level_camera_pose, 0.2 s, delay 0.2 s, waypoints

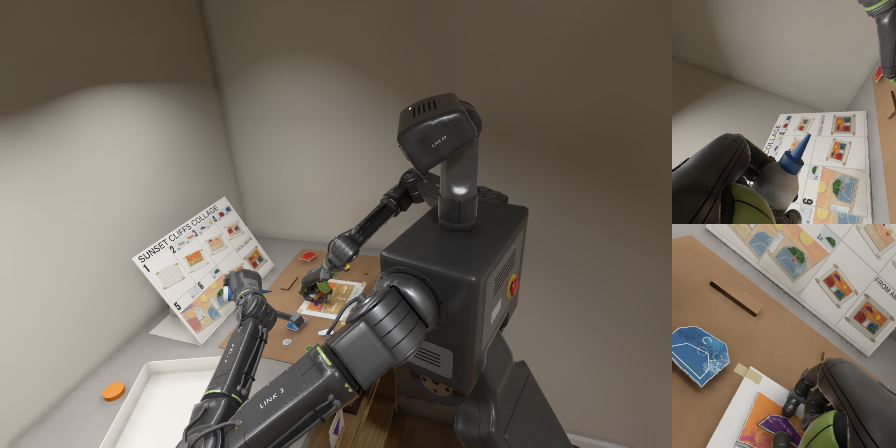R -128 765 1024, 0 100 0, -91 0 40, 7, tips 17 31 107, 18 61 109, 6 44 67, -10 41 60, -21 41 55. L -295 594 847, -57 66 49, -9 54 -84, 4, tips 15 -34 123, 20 -55 125, 4 -52 124, -13 -51 121, -27 -60 109. Base. Camera 769, -4 44 90, 100 9 0
R468691506500600500409500540007t500500500i500500500m500500500r500500500l500500500 L426649462443566549491554416004t500500500i500500500m500500500r500500500l500500500 B500500500

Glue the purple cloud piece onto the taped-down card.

R468691506500600500408500539009t500498500i500502500r500500499 L426649462443566549491554416000t499494498i501503499r501501499l500501499
